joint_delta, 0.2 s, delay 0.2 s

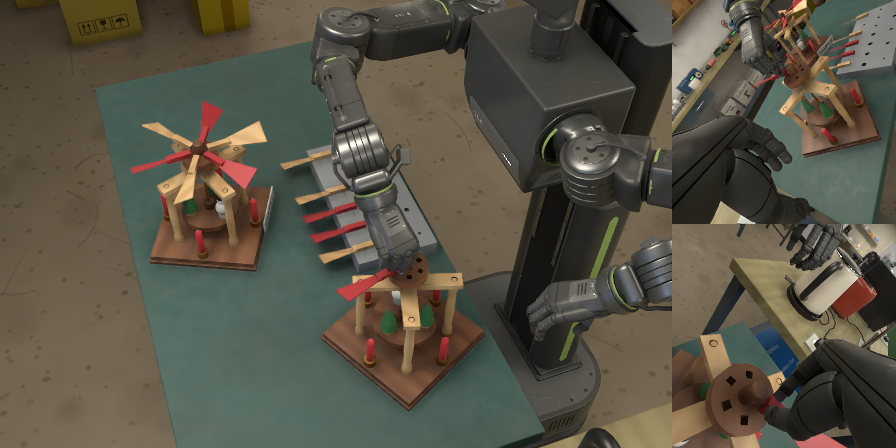R joints 103 -6 -89 76 115 -61 -25, 403 221 230, 3 -3 -100, -25 97 -4, 1, tips 14 29 104, 13 48 106, 6 38 53, -8 36 47, -18 35 43. L joints 72 137 -59 128 136 -67 -44, 236 423 262, 0 0 -100, -82 58 0, 36, tips 12 -15 104, 18 -63 105, 3 -64 105, -10 -64 102, -23 -66 92. Torso joints 662. Base. Camera 739 935 1233, -21 -62 -75, -94 33 -1

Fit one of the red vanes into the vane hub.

R484512505509502512494499t501512496i503484493m500500500r500501499l500500500 L499499501500500500501501t500500500i500500500m500500500r500499500 B500500500
